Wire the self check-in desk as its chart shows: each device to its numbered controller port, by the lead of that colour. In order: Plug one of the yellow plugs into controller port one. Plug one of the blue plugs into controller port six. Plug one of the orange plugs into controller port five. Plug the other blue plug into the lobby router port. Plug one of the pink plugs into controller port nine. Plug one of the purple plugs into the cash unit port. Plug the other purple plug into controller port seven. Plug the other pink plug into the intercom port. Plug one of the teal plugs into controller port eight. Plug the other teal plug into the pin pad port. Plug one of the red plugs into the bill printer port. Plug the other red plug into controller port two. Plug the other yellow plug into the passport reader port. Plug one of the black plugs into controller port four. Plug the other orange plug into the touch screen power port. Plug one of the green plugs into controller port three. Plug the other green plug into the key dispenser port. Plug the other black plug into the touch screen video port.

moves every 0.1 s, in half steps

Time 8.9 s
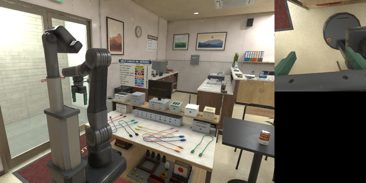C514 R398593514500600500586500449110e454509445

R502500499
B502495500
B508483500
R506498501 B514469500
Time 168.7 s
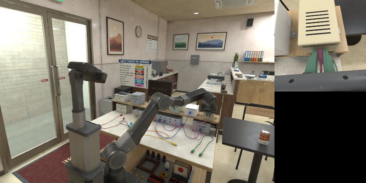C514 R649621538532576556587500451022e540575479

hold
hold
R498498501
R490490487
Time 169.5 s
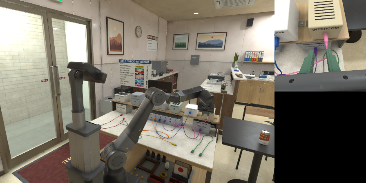C514 R637616529531576556587500452025e531565473

R399506501498494501500
R396520520498492501500
R395524527498492501500
R396524529498494501500
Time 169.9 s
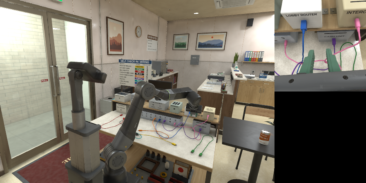C514 R615620533528577557590500456025e514555470

R396522529498494501500
R394522530498492501500
R395524531498492501500
R397524530497494502500
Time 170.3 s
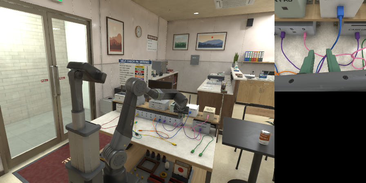C514 R593626540525578557592500460025e501549467

R397524530497494502500
R398524532498492501500
R399524534498492501500
R399524534498494501500
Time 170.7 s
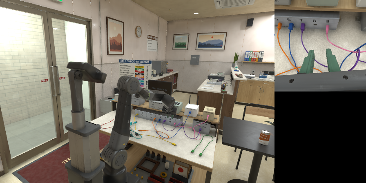C514 R571631547522579557594500465025e490546465

R397524535498494501500
R398524536498492501500
R400524535498492501500
R400526535498492501500
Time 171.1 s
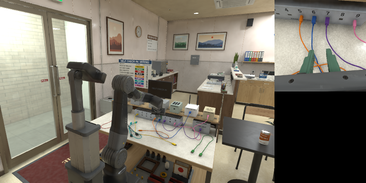C514 R549637555519580557595499470025e483545464

R401524537500492500500
R401524537501494502500
R399526538499494503500
R401526540498492501500
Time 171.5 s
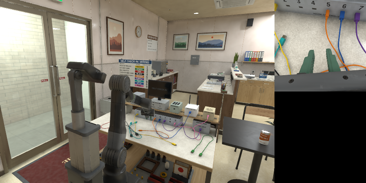C514 R528643564515581557597500474025e478544464

R403526541498492501500
R403526541498492501500
R403526541498492501500
R404524542500492500500
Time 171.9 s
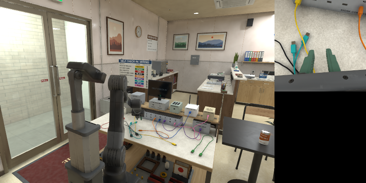C514 R507648573512581557598499480025e475545469

R404524542498494501500
R413522537499494503500
R432518531501494502500
R457510518
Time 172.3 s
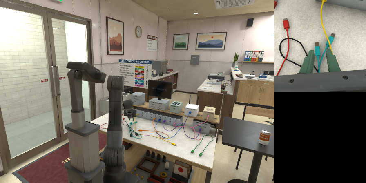C514 R490653580510582557599500484025e471547477

R481504507
R497500499
hold
hold
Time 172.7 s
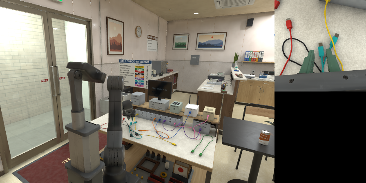C514 R489653581509582557599500484025e470547478

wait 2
R503498498
hold
R502498499
hold
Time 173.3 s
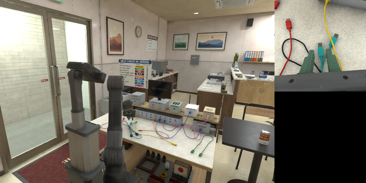C514 R489653581509582557599500484025e470547478

hold
R502522511500498500497
R503546521
R504552519
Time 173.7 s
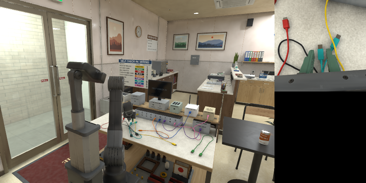C514 R490660584509582557599500485025e470549483

R501542506500498500500
R500524500
R501508497500500500500
R501500497
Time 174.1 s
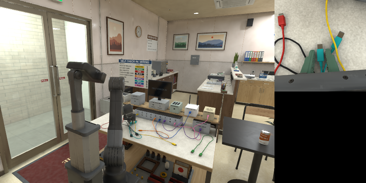C514 R490664585509582557599500486022e470551488

R501502497500500500477
hold
hold
R499500498
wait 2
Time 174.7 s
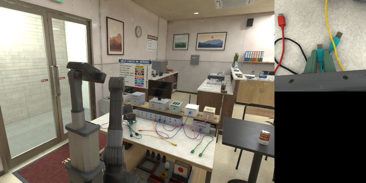C514 R490664585509582557599500486013e470551488

R501468497
R501434497
R499410494503502501500
R499402491504504500500
